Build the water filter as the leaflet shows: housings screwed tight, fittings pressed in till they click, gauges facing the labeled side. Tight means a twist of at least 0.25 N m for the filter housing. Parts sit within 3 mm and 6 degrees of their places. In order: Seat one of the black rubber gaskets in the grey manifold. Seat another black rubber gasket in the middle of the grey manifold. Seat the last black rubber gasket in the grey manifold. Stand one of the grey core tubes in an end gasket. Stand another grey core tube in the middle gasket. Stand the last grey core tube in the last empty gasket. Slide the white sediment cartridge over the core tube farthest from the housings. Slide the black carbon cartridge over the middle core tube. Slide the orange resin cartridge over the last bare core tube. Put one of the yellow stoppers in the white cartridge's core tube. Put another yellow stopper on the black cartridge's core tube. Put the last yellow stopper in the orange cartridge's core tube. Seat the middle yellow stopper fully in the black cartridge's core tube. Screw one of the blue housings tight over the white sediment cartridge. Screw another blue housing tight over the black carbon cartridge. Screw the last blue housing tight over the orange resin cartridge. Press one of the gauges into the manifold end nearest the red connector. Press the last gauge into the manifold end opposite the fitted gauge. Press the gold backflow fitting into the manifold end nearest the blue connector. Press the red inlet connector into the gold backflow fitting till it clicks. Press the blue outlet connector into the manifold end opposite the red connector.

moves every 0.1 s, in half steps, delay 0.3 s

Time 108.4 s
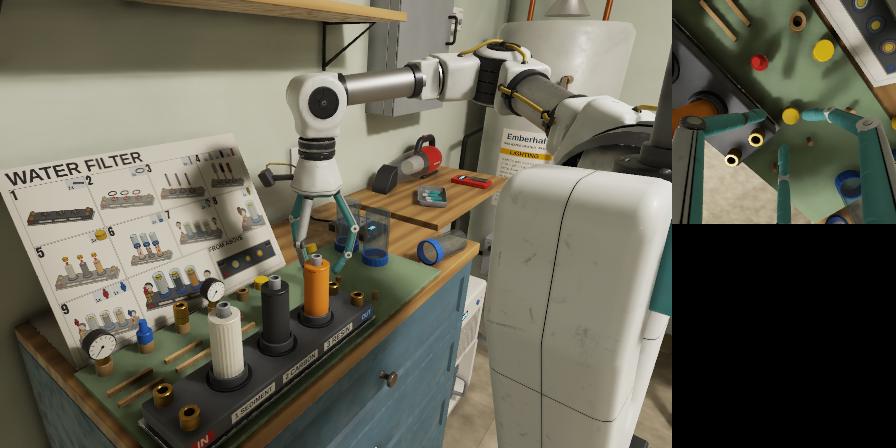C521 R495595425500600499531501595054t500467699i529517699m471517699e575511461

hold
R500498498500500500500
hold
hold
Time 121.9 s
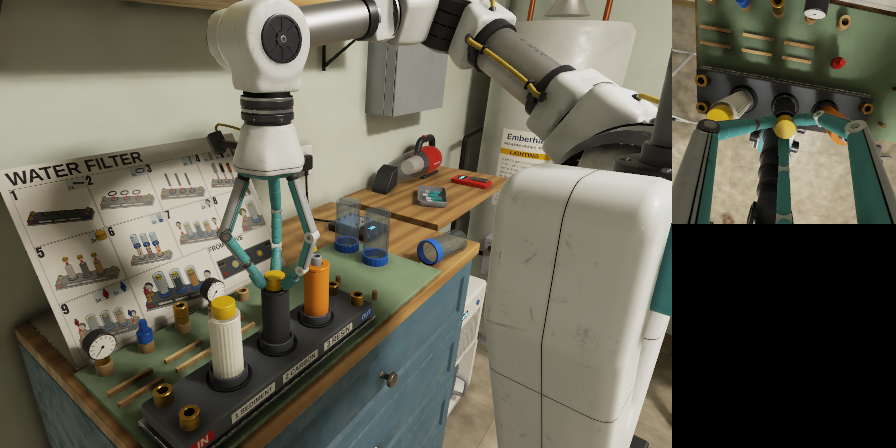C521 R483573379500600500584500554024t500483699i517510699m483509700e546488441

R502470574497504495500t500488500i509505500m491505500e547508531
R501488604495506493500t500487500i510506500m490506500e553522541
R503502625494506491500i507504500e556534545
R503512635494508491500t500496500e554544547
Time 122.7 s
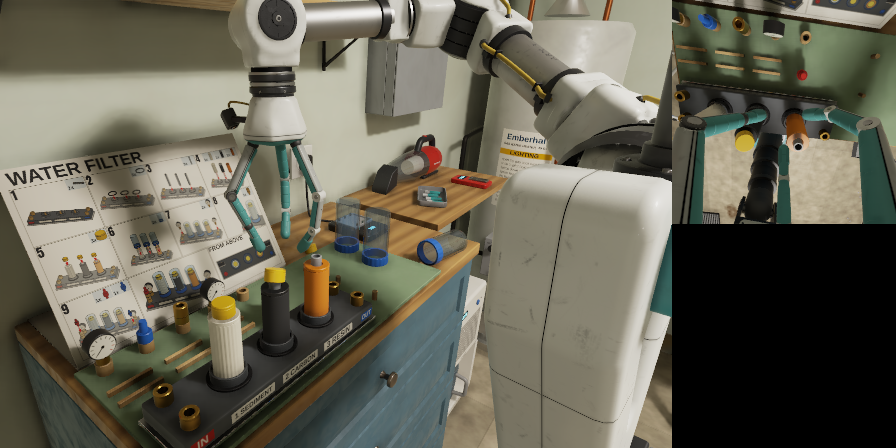C521 R484568400504600496586498551054t500467699i529517700m471517700e557491449

R502528639496508489500
R502526639496508491500
R504522641496508491500
R504520641496506491500e494530509
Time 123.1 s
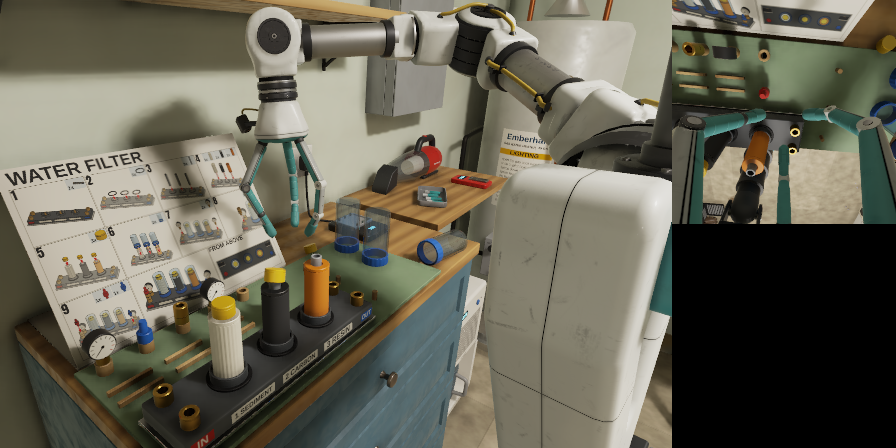C521 R485572423510599492588495547055t500466699i529517700m471517700e563498454

R504518641496506489500e481526503
R502518637496506489500
R502522631498508489500
R501532610498506491500
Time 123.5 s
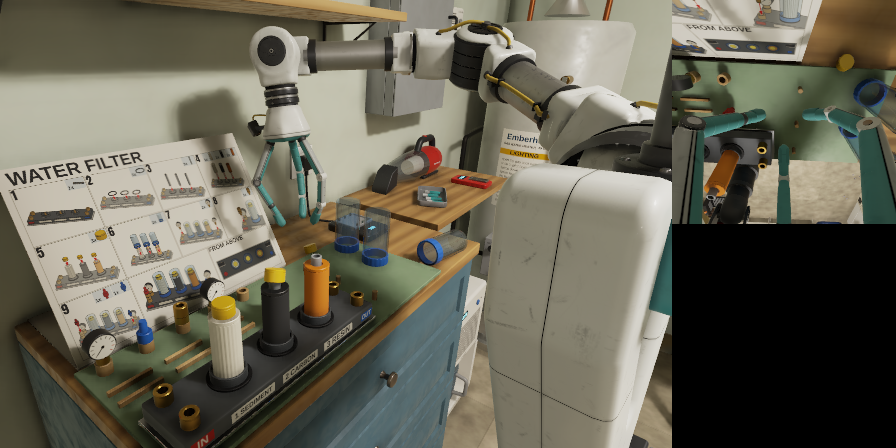C521 R486576445515598488590492544055t500466699i529517700m471517700e564504457

R502548586499504494500
R502574555
R501594535502502498500
R501596518
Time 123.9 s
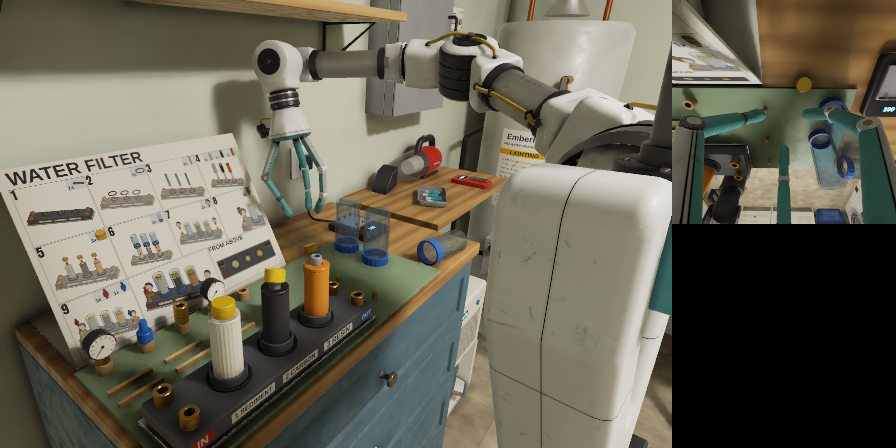C521 R486580467520597484591488541055t500466699i529517700m471517700e559509456

R502578511
R501548504
R500522500500500500500
hold
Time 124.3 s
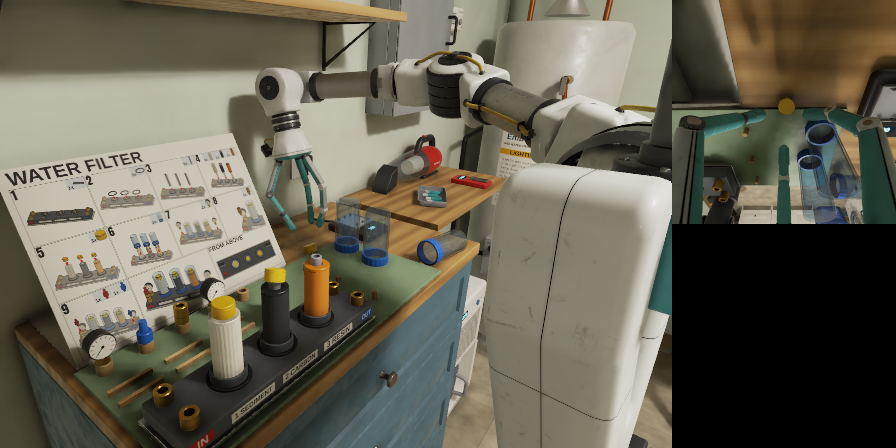C521 R487593475522596483591487540055t500466699i529517700m471517700e555516457

hold
hold
hold
hold
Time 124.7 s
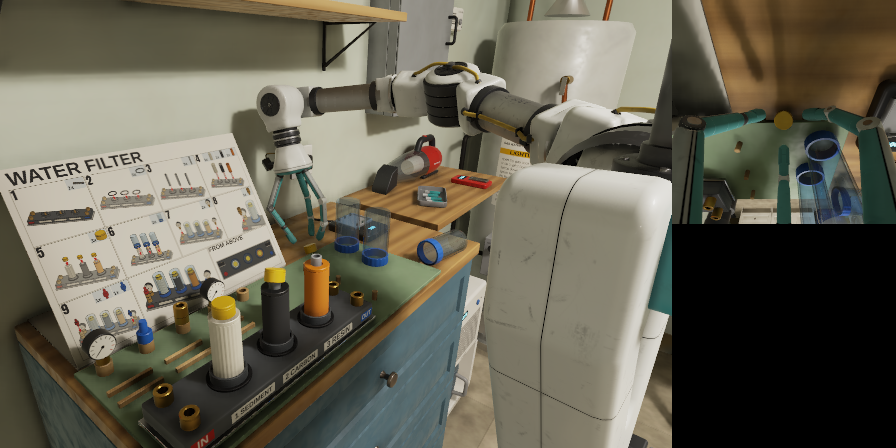C521 R487600476522596483591486539055t500466699i529517700m471517700e555520457

R503506494t500502501i498498500m503499500
R505514493t500504501i496497500m505497500
R508522491t500505500i496497500
R508526491t500506500i495498500m505497500
R507524493t500506500i495498500m505497500
R505520493t500505500i496498500m505497500
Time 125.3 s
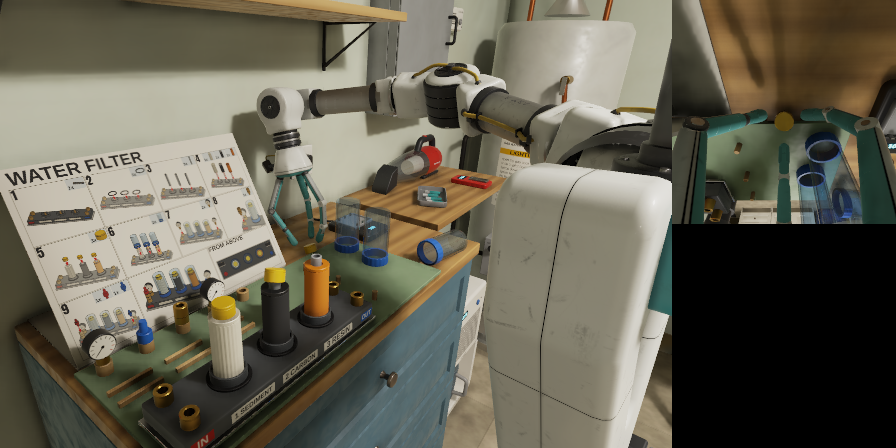C521 R487601475522596483591486539048t500469700i527515700m474515700e555520457

Rt500506500i496497500m505497500
Rt500506500i496497500m505497500
Rt500506500i496497500m505497500
Rt500506500i496498500m505497500
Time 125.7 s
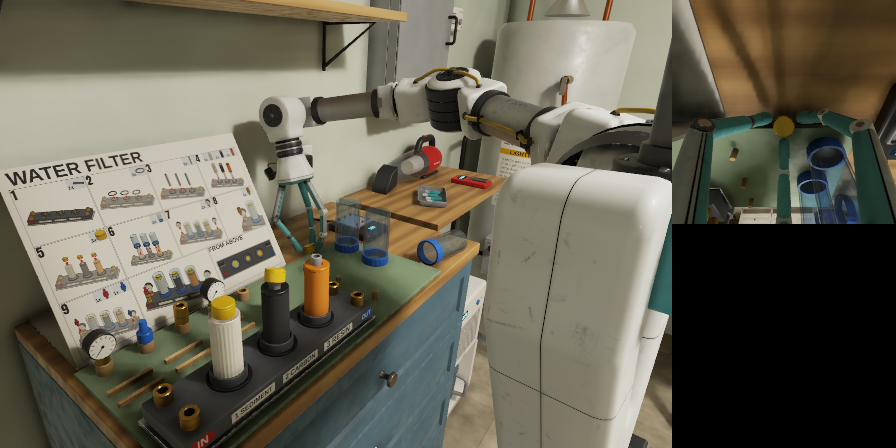C521 R488605475522596483591486539035t500476700i521512699m480511700e556522458

Rt500501500i495498500m501500500
Rt500504498i495497498m505497498
Rt500508497i490494496m511494496
Rt500511496i489493495m513492495
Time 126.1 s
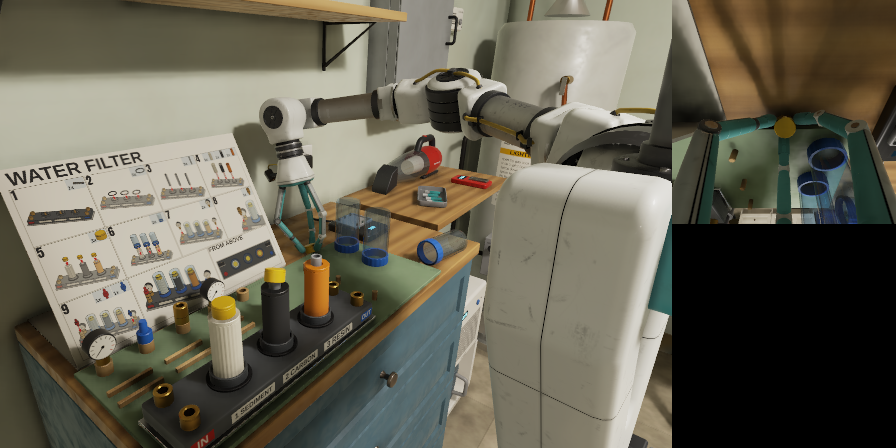C521 R488606475522596483591486539025t500482700i518510700m484509700e557522458

Rt500508498i491494497m511494496
Rm510494496
R500492498
R500486498i491495497
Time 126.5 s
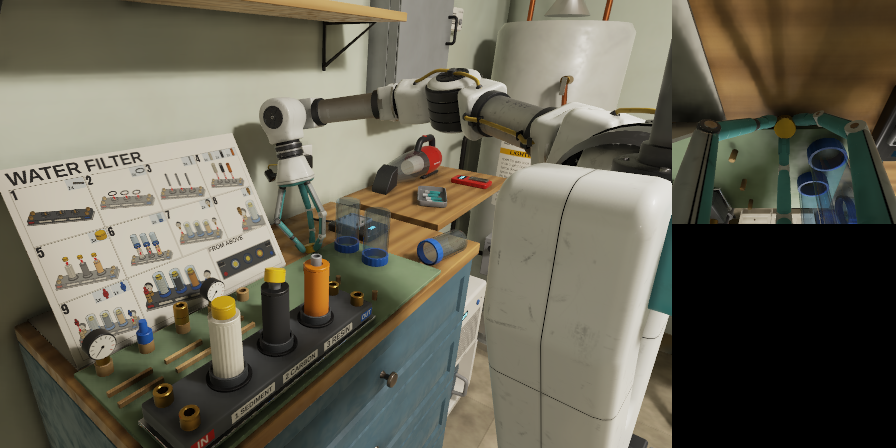C521 R488606475522596483591486539023t500484699i516510699m485509700e557522458

R501466496
R500448492
R501424484502498502500e509460498
R504412470504498503500e519448497
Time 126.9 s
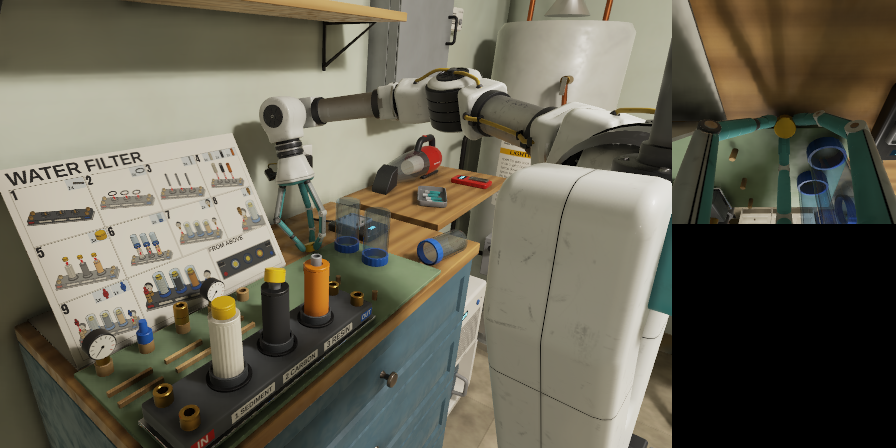C521 R488605475522596483591486539023t500483699i517509699m485509699e557522458

R509414445505500505500
R512426417507500507500
R515440391506500509500
R518446375508500512500
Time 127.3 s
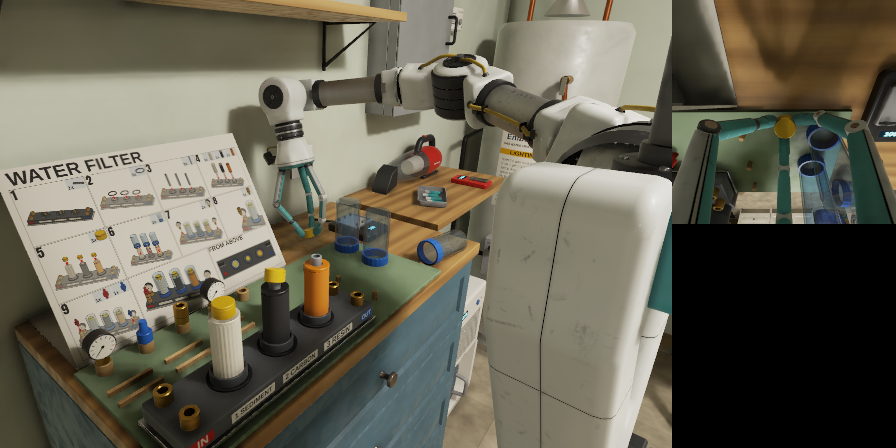C521 R488594473521597484591487540023t500483699i517510699m485509699e558516458

R519450367508500514500i490494496
R520450363510500514500t500508497i489494496m511493496
R518452363510500514500t500510497i488493496m512492495
R518452363510500512500t500511497i487492496m514492495e528456491
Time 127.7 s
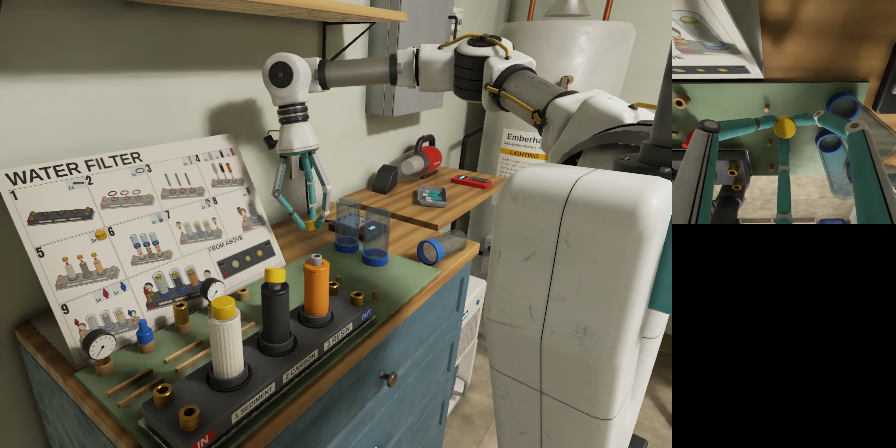C521 R490584456515598489591490539023t500483699i517510699m485509699e567508459

R518452363508500512500
R520452363508500512500
R518452363508500514500t500510497i486492495m514491495
R520452365508500514500
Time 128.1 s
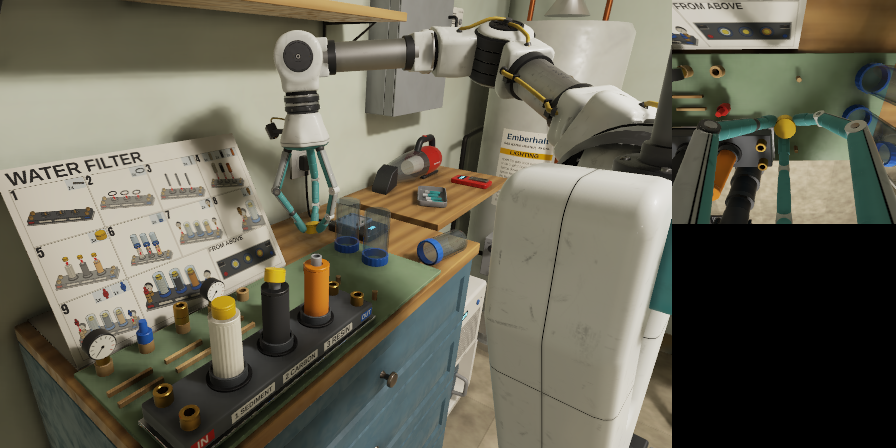C521 R492577435507600495592495539022t500484699i516510699m485509699e573502458

R517456367508500514500e489450473
R518462373508500512500
R515476391506500509500
R512488415505500507500
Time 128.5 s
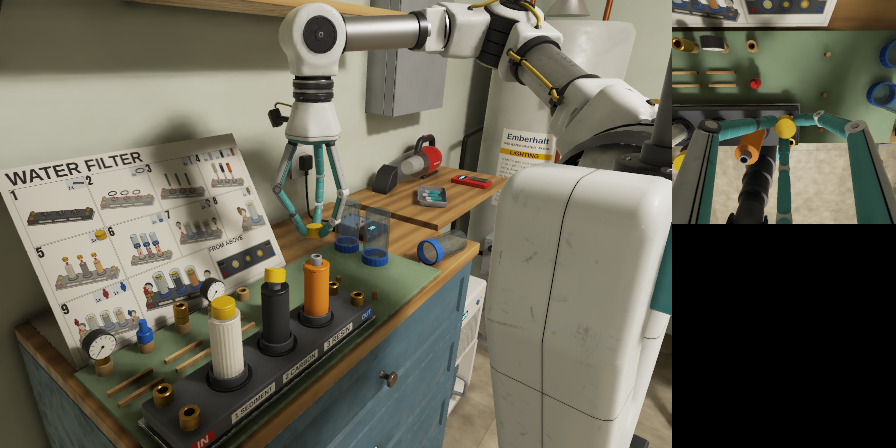C521 R495569414500600500592500539022t500484699i516510699m485509699e574494455

R508496449
R503498474502500502500
hold
hold
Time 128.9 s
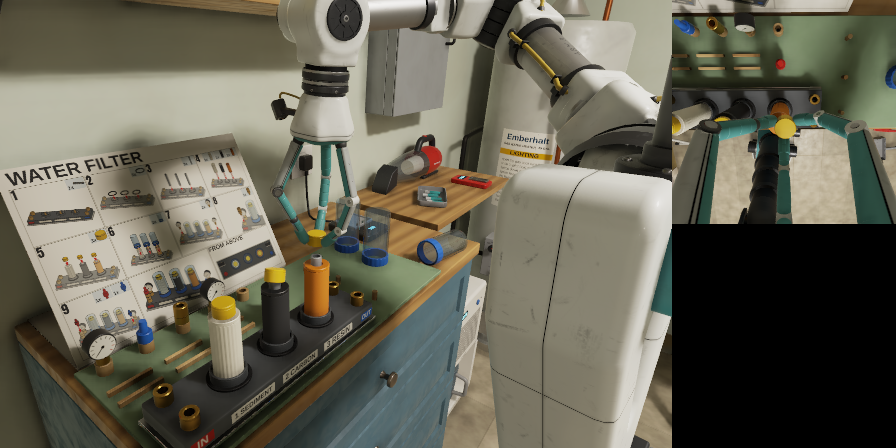C521 R496566398494600504592503539022t500484699i516510699m485509699e570486450

R501498496
hold
R499502496500500498500
R497510495503500493500
R495522493504500489500
R495534493
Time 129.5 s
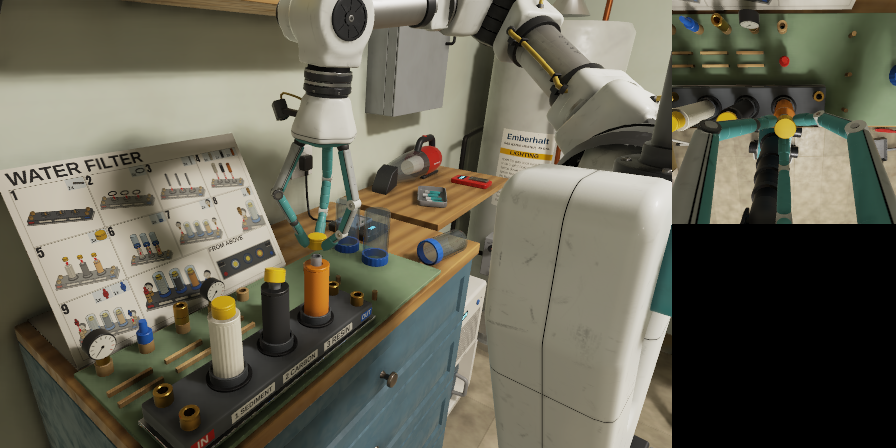C521 R497566396494600505592504539022t500484699i516510699m485509699e569485449

R497536495
R500530498
R500518498
hold
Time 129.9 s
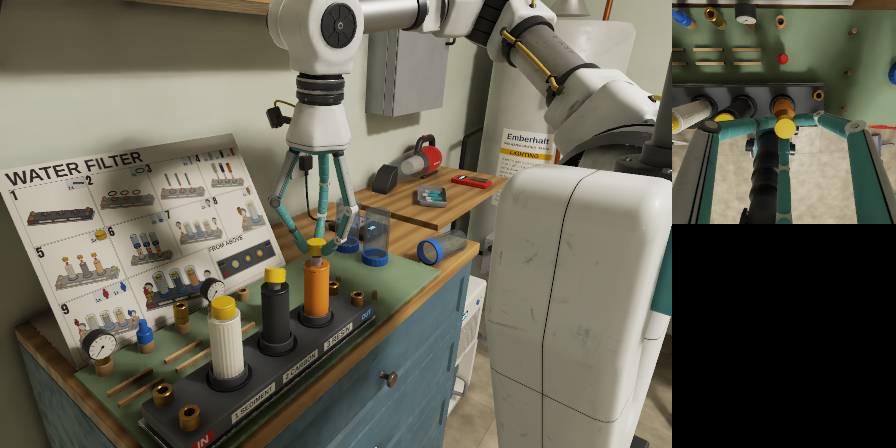C521 R496569396498600506592499539022t500484699i516510699m485509699e565485448

hold
hold
hold
Rt500505499i493495498m507496498
